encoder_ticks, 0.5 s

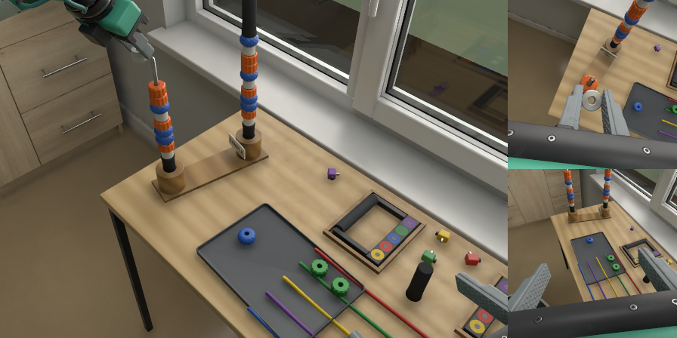R joints 30 58 5 137 -78 72 -13, 434 -220 393, 43 79 -44, 90 -40 16, 110. L joints 91 66 -66 114 -105 94 52, 591 366 369, 52 5 -85, 12 -99 1, 23. Torso joints 460. Base. Camera 160 -249 817, 54 45 -71, 65 -76 1
2389,2706,2109,3610,1157,2872,1904,110,3084,2795,1301,3350,857,3114,2643,23,460,0,0,2048

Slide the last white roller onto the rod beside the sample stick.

2389,2707,2109,3610,1157,2872,1904,110,3080,2774,1297,3310,843,3105,2623,0,460,0,0,2048
